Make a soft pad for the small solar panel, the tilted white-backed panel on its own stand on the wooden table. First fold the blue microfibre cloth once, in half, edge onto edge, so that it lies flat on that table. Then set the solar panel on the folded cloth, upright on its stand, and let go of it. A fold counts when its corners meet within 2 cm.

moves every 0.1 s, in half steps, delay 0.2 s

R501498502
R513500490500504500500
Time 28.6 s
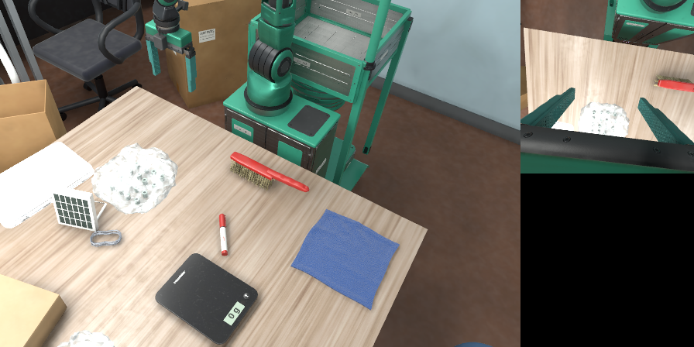C547 R447694522500600500584500445128e527590583

R529504472500508500490
R549510452500514500500
R564514436500520500483
R573514424500524500500
R576514421498524501488
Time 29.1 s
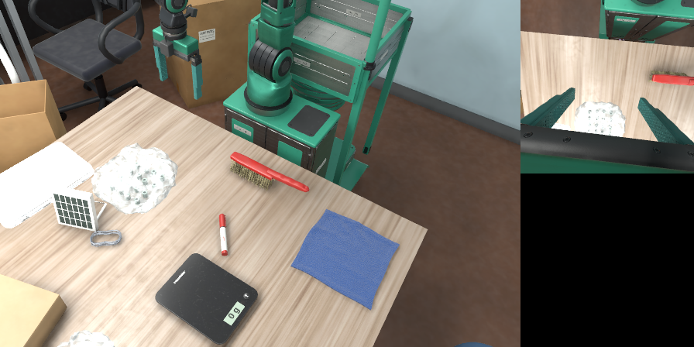C547 R455696514500600500579500439128e527590583

R576516421497524500500
R579516422499524498493
R577518420499524498500
R577516420499524498493
R576516421499524498500
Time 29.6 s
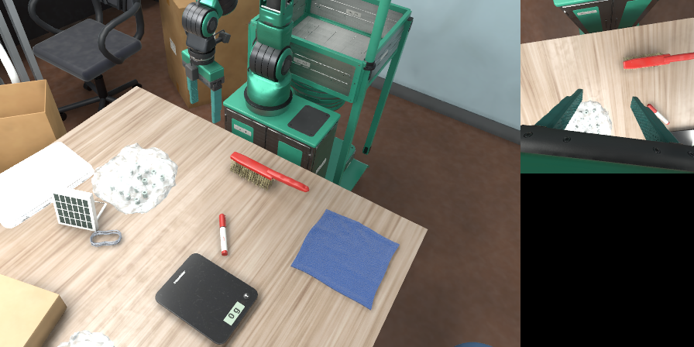C547 R475701494500600501564501423097e525589579

R576516421497524500494
R577516420497524500500
R574514423499522498493
R577516420499524498500
R576516421497524500493
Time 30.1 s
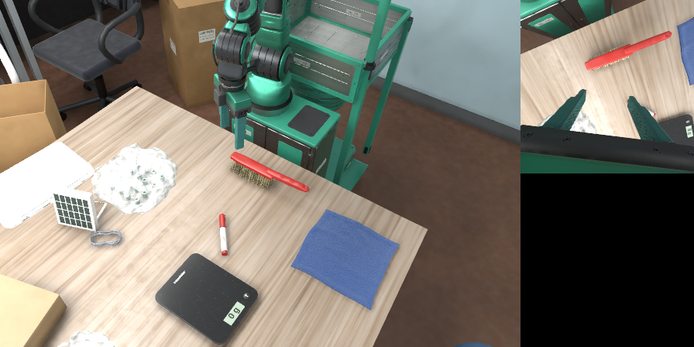C547 R495706473500600501545501411077e521590567

R576516421497524500500
R577516420499524498494
R574516423500524500500
R575516420498524501493
R576516421497524500500
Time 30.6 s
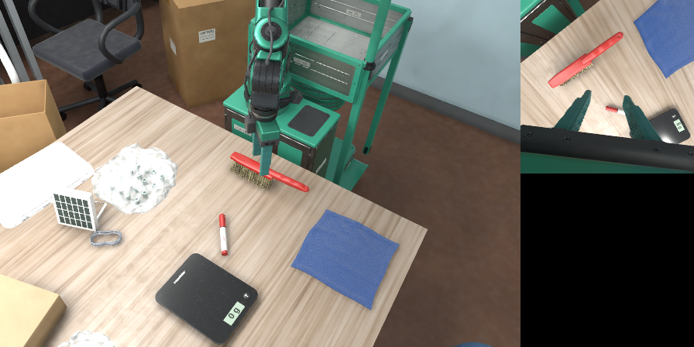C547 R516710452500600501524501403064e519593549

R574516423497524500493
R574516423499522498500
R577518423499522498494
R576516421497524500500
R577516420498524501493
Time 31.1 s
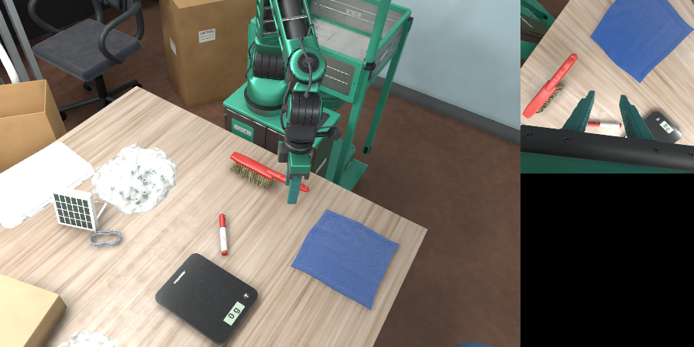C547 R536715431500600501502501400044e520601527

R576516421498524501500
R576518421498524501493
R574516423497524500500
R577518420497524500492
R574520423498524501500
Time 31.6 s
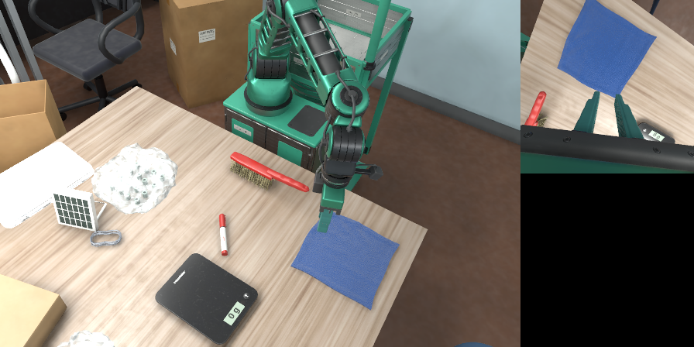C547 R556720410500600501480501402030e530614506

R574526425500524500500
R569536429497524500500
R563550434497524500500
R552552450498520501500
R533544467498514501500
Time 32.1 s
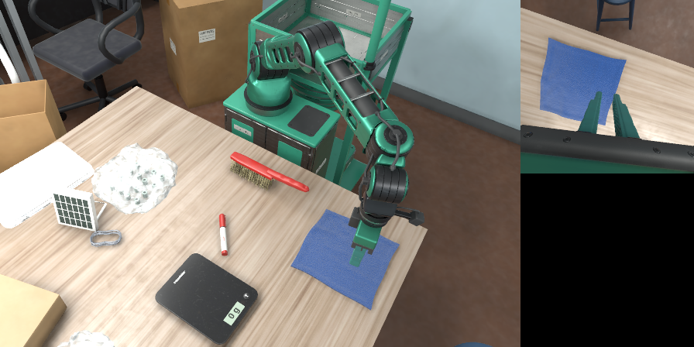C547 R576728390500600500458500409022e548636488

R519526483497508500500
R506512495
R501500502
hold
hold
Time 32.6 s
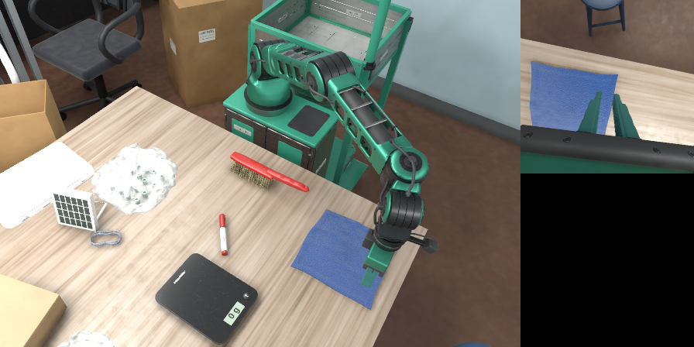C547 R582736383500600500450500413022e557651480

hold
hold
R502496506
hold
hold
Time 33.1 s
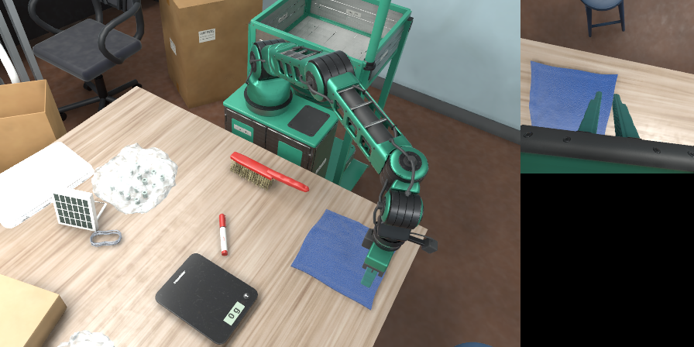C547 R582736383500600500450500413022e557651481

hold
hold
R501506502
R510530497500498500500
R518556491
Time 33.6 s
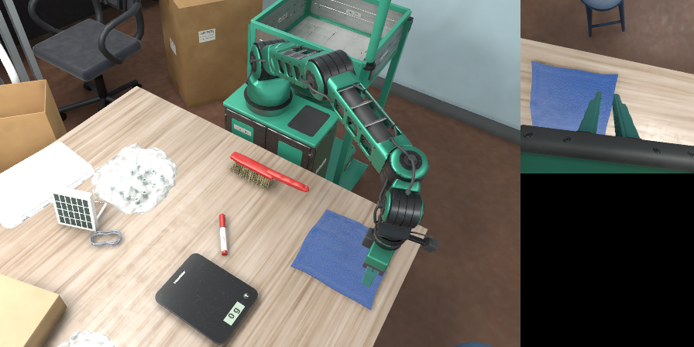C547 R582736384500600500450500413022e556651481

R521568489500496500500
R519568488500496500500
R514556495500496500500
R506544501
R501528504
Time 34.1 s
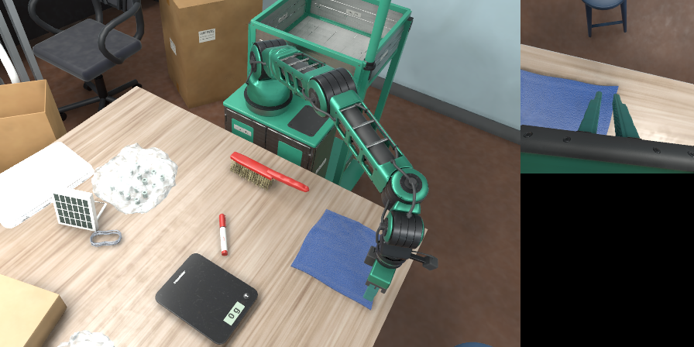C547 R587751380500600501452500412022e559661477

R501522504
R501514504
R500512503
R500508503
hold
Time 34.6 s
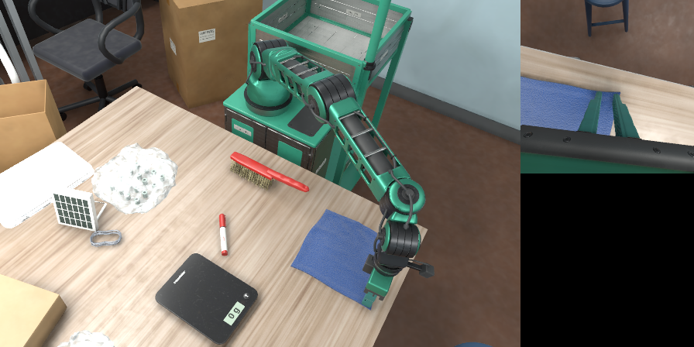C547 R587758380500600500453500412022e559664475

hold
R498504504
hold
hold
R500506503500500500490
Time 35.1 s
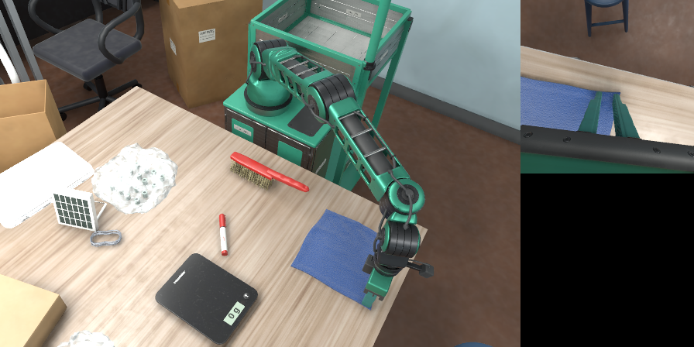C547 R587758380500600500453500412022e559664475

R500506503500500500490
R498506504500500500490
hold
R500506503500500500491
R501506504500500500493
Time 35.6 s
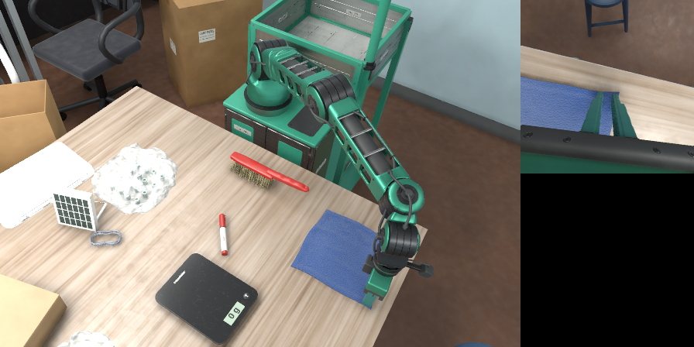C547 R587758380500600500453500412013e559664475

hold
hold
hold
R503484508490502507500
R508462514480502513490
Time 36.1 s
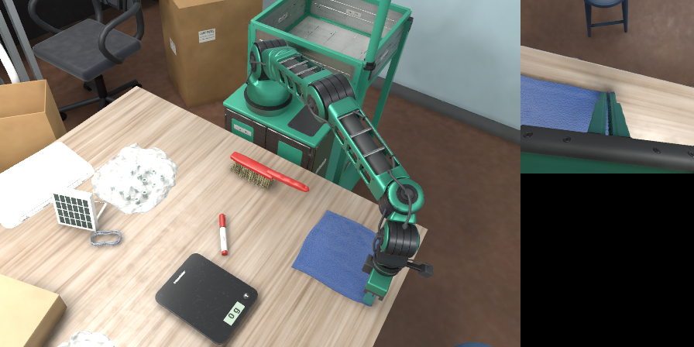C547 R587758380500600500453500412005e559664475

R514450525472502519500
R516456531469502522500
R527462542466502521500
R529472548467502520500
R537480555467502520500
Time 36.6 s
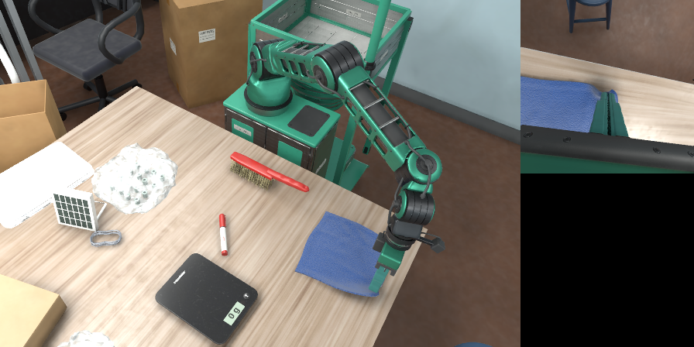C547 R590749385487597479453475415002e561647484

R541486559467502520500
R540496562472502519500
R540504562475502517500
R541512559477502516500
R540514558475502514500
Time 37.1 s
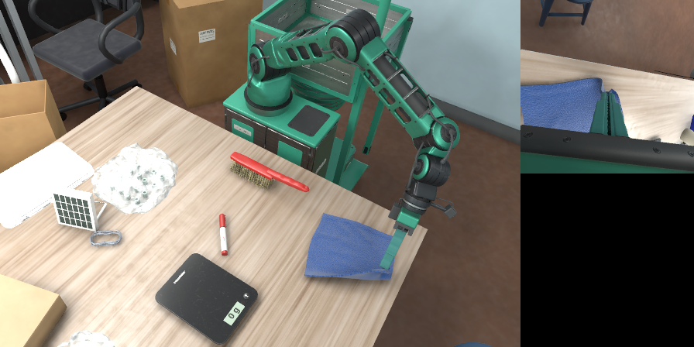C547 R599746400472584454458446427002e570634499

R535514552480502513500
R529512544485502509500
R516506523492502506500
R506500511497500502500
hold
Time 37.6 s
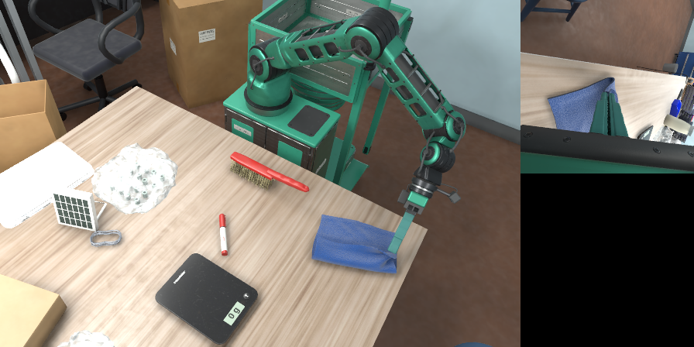C547 R607750413464572440463430438002e584636507

hold
hold
hold
R501500502
R503500500
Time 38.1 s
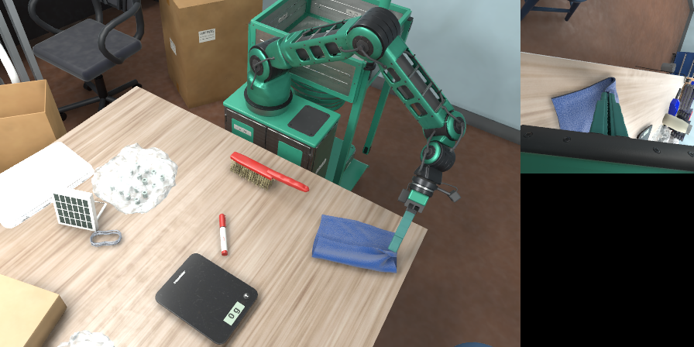C547 R607749413464571440464430439002e585637507

hold
hold
hold
R505504519
R512510539498500501500
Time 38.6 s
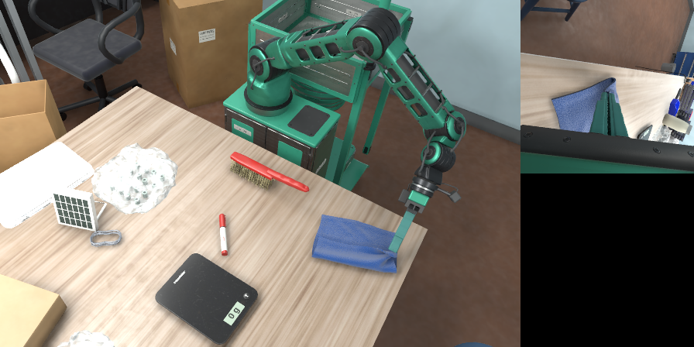C547 R608750413464571440464430439002e585637507

R518512549
R517512548
R515510546
R513508540
R511504524
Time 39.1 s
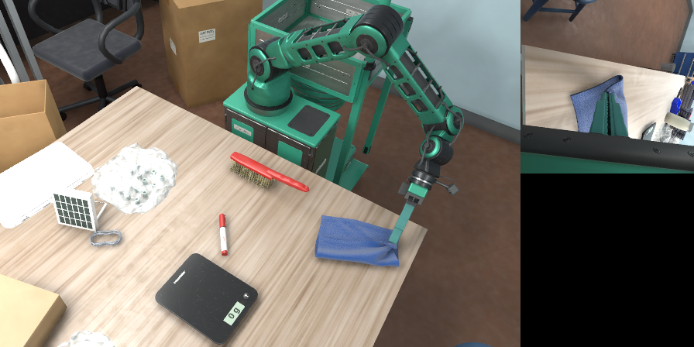C547 R610753423464571439464429439002e588636510

R506502511
hold
R501498502499500498500
R500498500
hold
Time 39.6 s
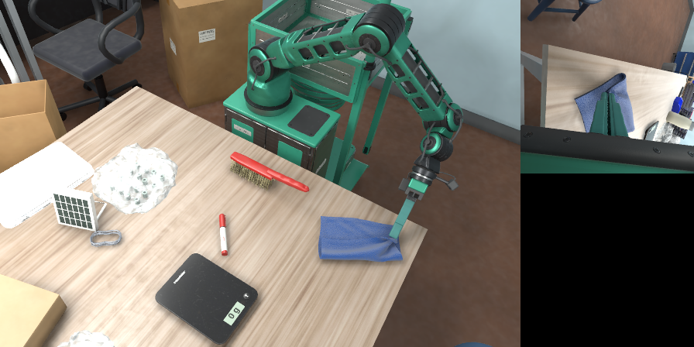C547 R612754427464571439464429439002e589636511

hold
R502496503498498501500
R505486504498484501500
R511474504500470500500
R512468506500462500500
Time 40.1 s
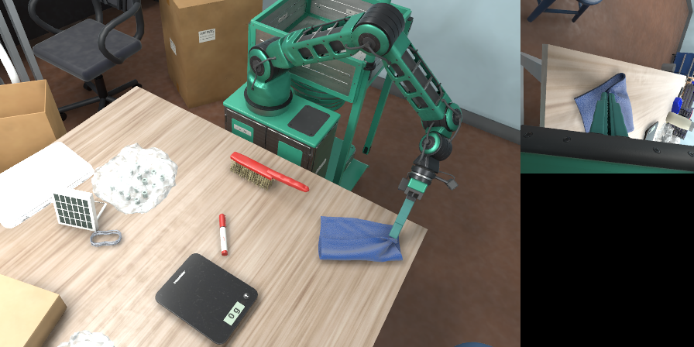C547 R612753427465570438465429439002e589636511

R513468507500462500500
R512468506500462500500
R512470506502466499500
R506482505502478499500
R504492505
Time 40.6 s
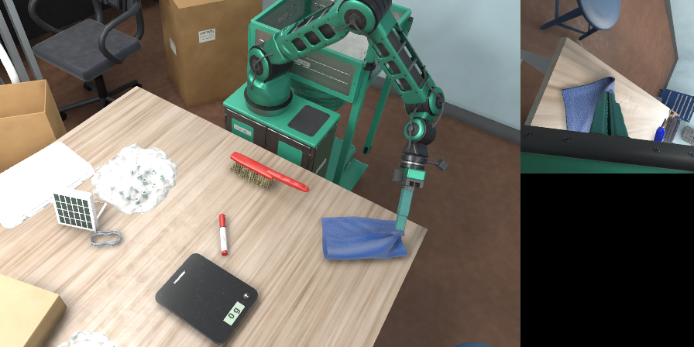C547 R615746428487570430487429431002e578623516

hold
hold
hold
hold
R506514508500490500500
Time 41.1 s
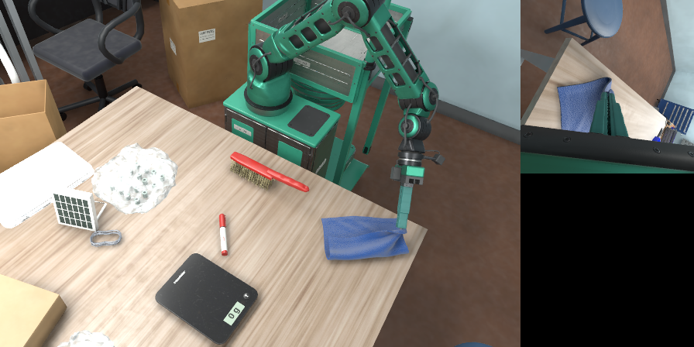C547 R615744429492571430491429430002e573619517

R513528513501482502500
R513532517500478500500e492508483
R512530519500480500500
R508520517500486500500
R504512515
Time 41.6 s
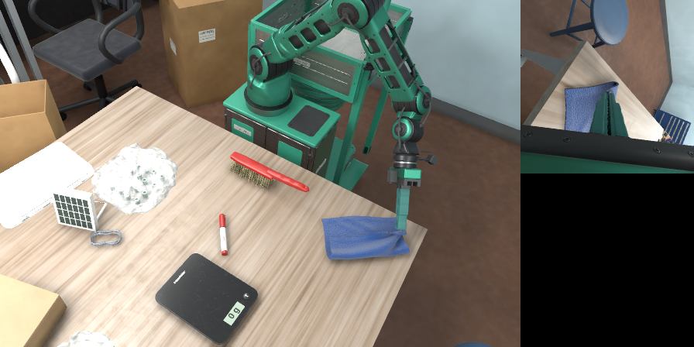C547 R617750431500571429500429429002e573620516

R502506516
R501506517
R501504517
R502504516
R502504516
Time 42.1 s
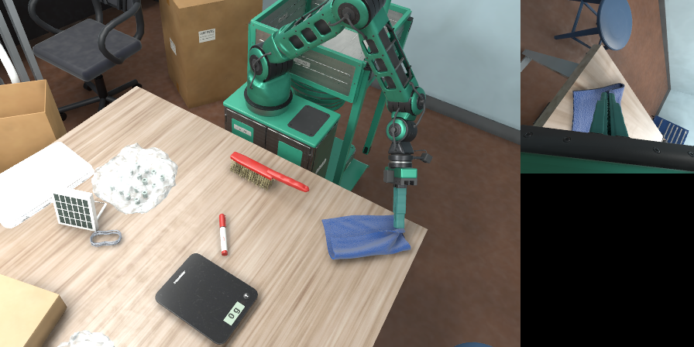C547 R618753435503571429503429429002e574620517

R499504516
R500502510
hold
hold
hold
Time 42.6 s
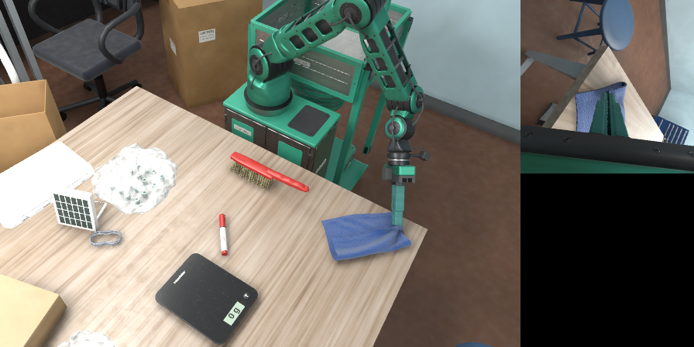C547 R618754438503571429503429429002e575620517

R500498503500500500520
hold
hold
R502498503
hold
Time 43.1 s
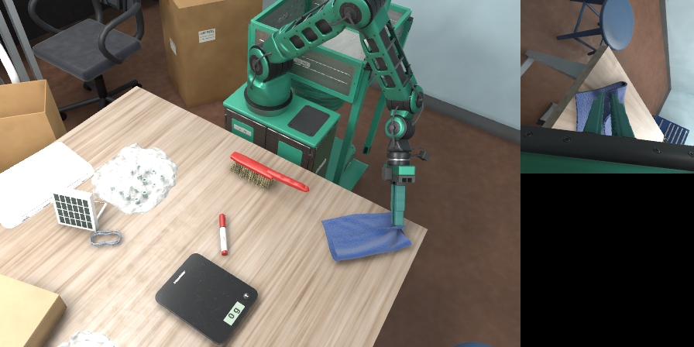C547 R617754438503571429503429429022e575620518

hold
hold
hold
hold
R500480510
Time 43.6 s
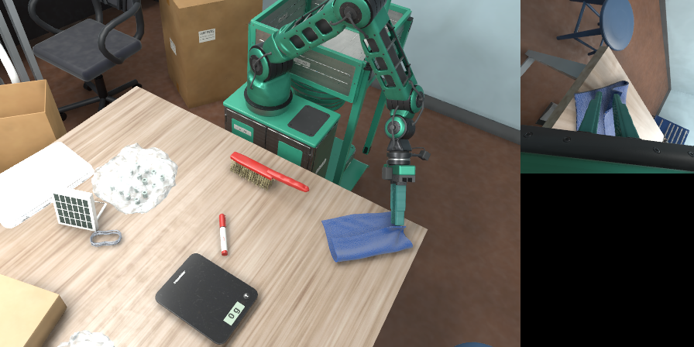C547 R618754438503571429503429429022e575620518

R496460518
R482450516508500501500
R462454504521500501500
R443460488528500501500
R432470477534498502500
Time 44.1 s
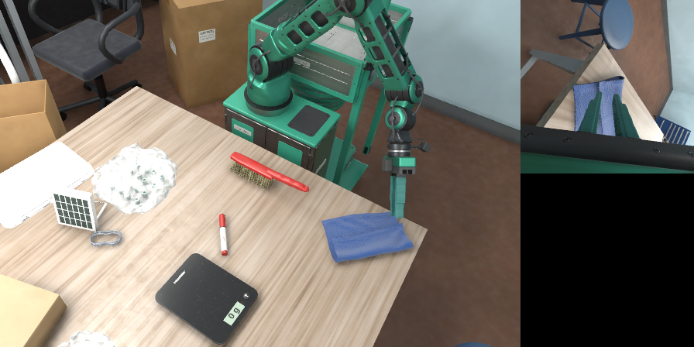C547 R615746441502573432503432427022e570615522

R425484472536498500500
R424492470536498500500
R421500470536498500500
R421504470536498500500
R421504470536498500500
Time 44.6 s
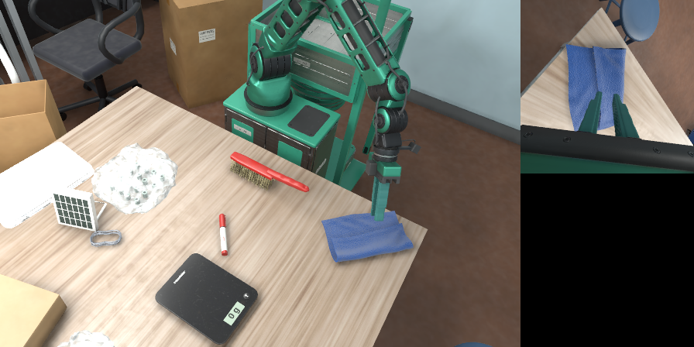C547 R596741434502590457505457410022e550607522

R420506471537498502500
R422504471536498500500
R425504472533498500500
R440502478526500500500
R455502484520500503500
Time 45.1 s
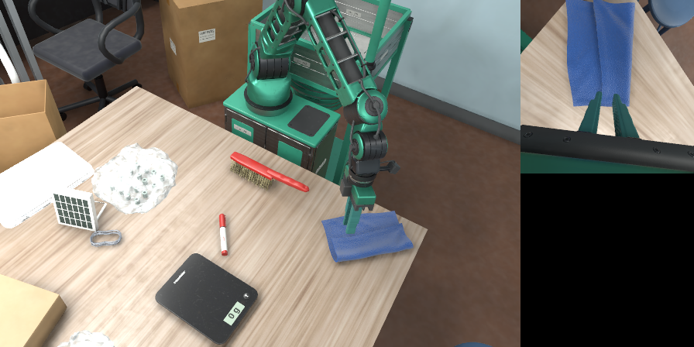C547 R575742425501599488507488401022e539611511

R479500496511500501500
R494500499
hold
hold
R510512500500496500500
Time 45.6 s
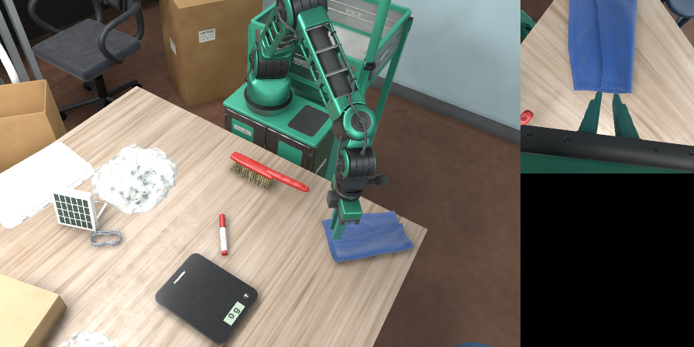C547 R567743422500600500508500400022e536616504

R518528501500492500500
R520542503498492501500
R517544502497492500500
R511542501
R506534501
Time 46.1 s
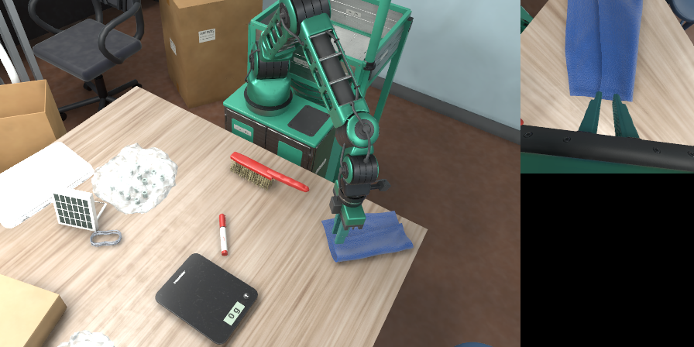C547 R570750422500600500513500401022e538619502

R504518502
hold
hold
hold
hold
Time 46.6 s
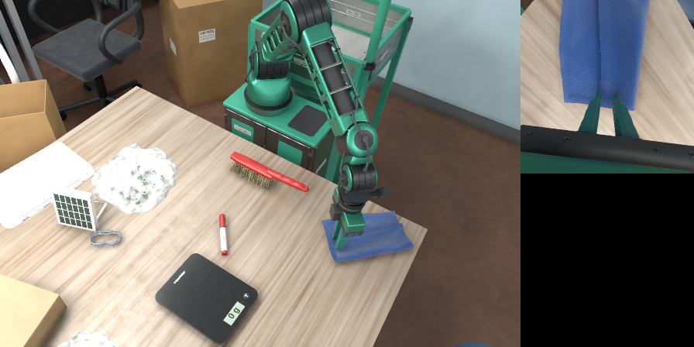C547 R571756422500600499514499401022e539622498

R500500503
R498500501501500502500
R498502501
hold
R500502503
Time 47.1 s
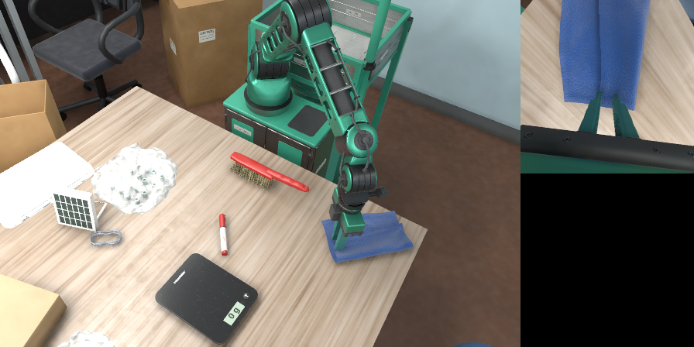C547 R571756422500600500514500401022e539622498

hold
R501502502
hold
hold
hold
